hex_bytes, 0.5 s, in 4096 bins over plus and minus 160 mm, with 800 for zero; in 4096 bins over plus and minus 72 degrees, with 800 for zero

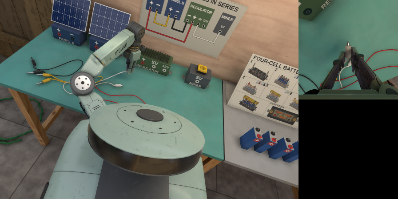R 32 707 795, 0 100 -1, 63 0 -78, 16. Base. Camera 1761, 16 76 63, 98 -21 0

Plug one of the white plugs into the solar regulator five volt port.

D6FA2285E7F980351FFF2800800800
